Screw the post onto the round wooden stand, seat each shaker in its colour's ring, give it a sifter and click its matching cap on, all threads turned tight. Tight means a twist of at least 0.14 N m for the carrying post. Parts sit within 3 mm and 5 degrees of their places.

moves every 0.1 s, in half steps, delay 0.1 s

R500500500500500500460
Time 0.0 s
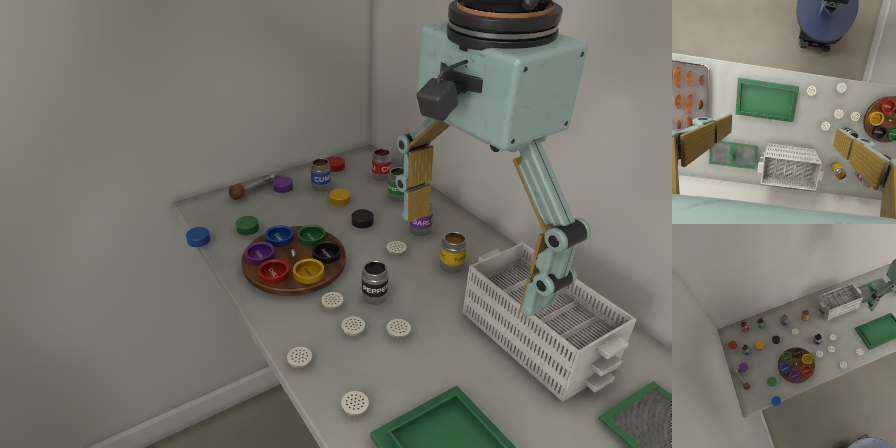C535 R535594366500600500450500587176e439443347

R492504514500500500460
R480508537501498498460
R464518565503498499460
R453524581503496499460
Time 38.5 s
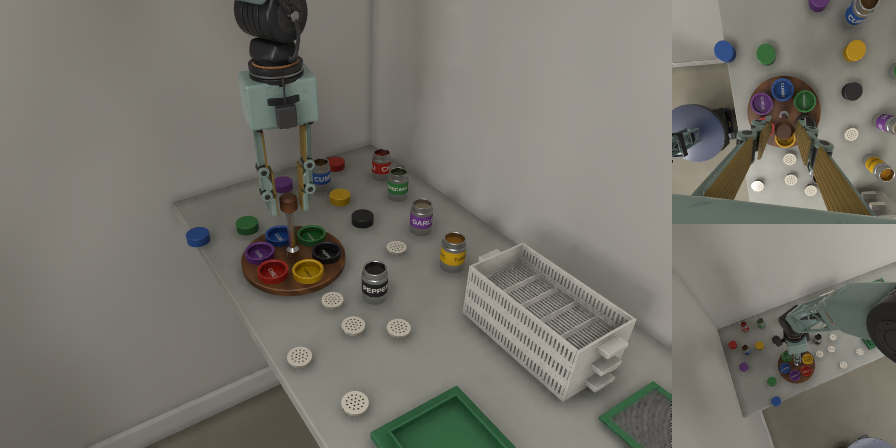C535 R476636468500600500590500544045e425461413

R500500500500414500500
R500500500500414500500
R500500500500414500500
R500500500500414500500
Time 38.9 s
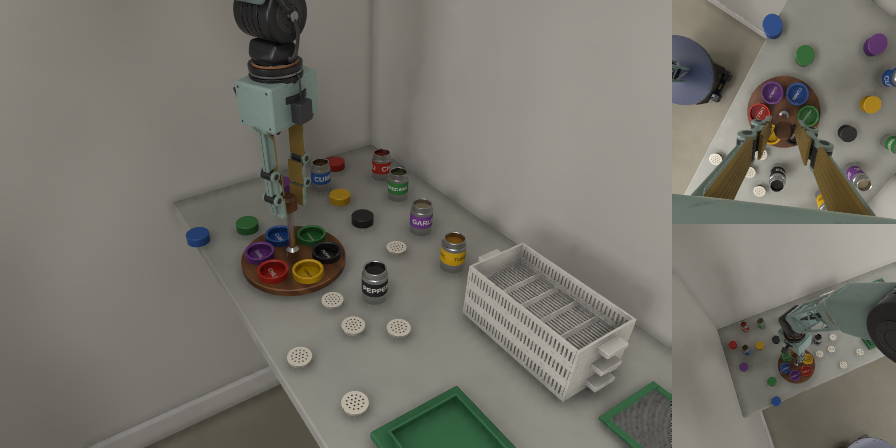C535 R476636468500600500547500588045e425461413

R500500500500414500500
R500500500500414500500
R500500500500414500500
R500500500499414502500
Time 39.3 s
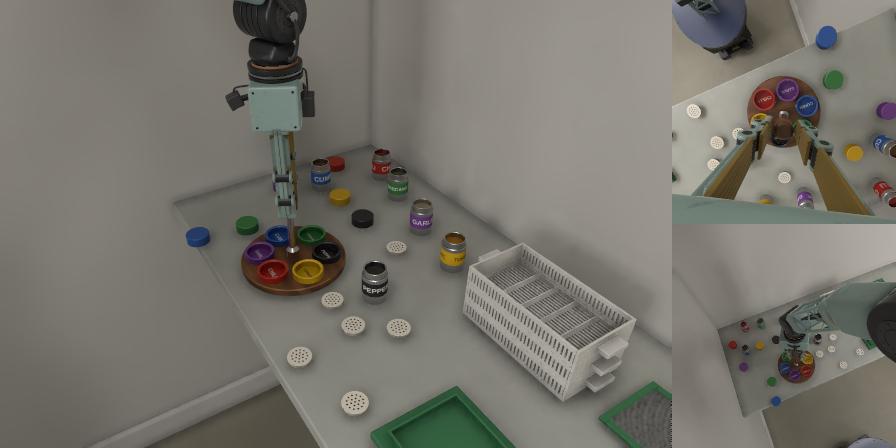C535 R476636468500600500486500599045e425461413

R500500500500414500500
R500500500500414500500
R500500500500414500500
R500500500500414500500
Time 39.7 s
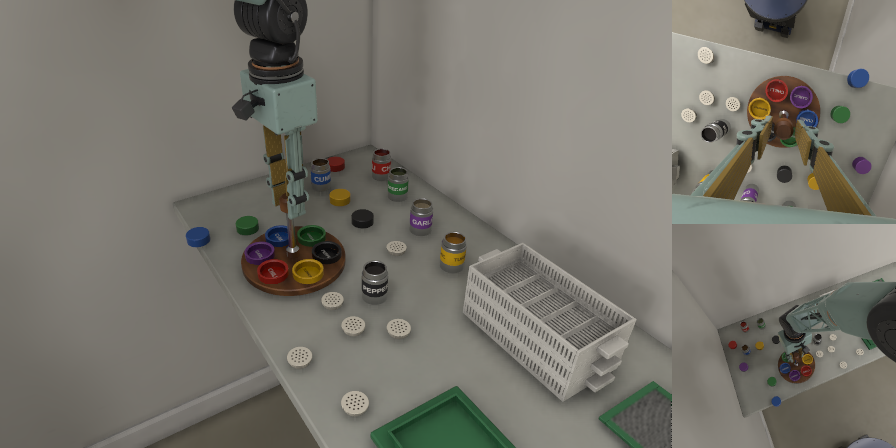C535 R476636468500600500431500572045e425461413

R500500500500414500500
R500498500500414500500
R500500500500414500500
R500500500500416500500
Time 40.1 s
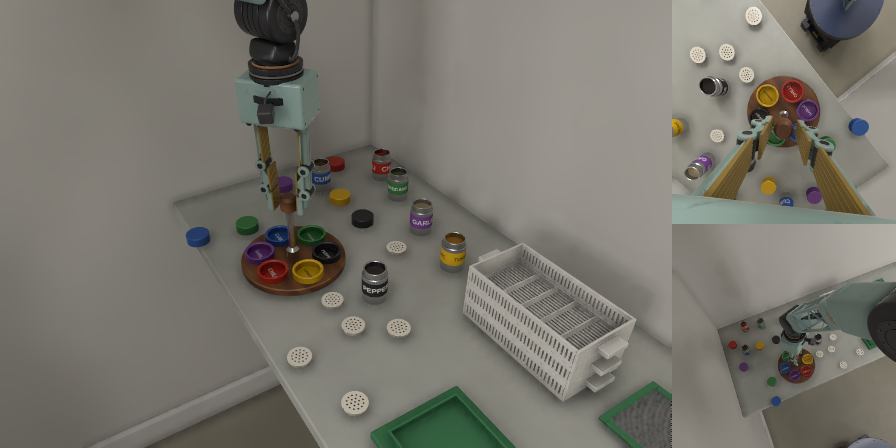C535 R476636468500600500402500518045e425461413

R500500500500416500500
R500500500500414500500
R500502500500414500500
R500500500500414500500
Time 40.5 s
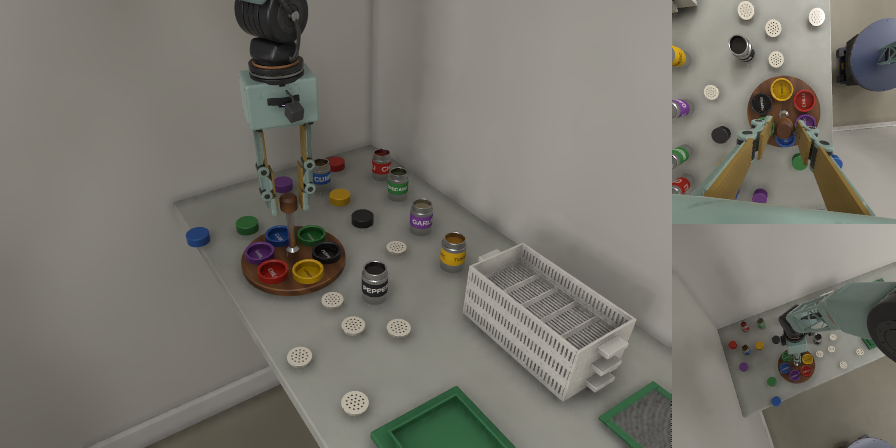C535 R476636468500600500410500457045e425461413

R500500500500414500500
R500500500500414500500
R500500500500414500500
R500500500500414500500
